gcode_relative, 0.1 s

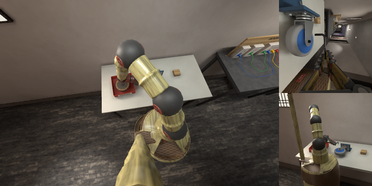R 408 54 996, -8 -97 -24, 8 -25 97, 5. Camera 30 194 1731, 36 -1 -93, -3 -100 0

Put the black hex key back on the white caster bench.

G91 G1 X18.8 Y18.7 Z-4.9 A6.8 B1.2 C-2.4 S0.0
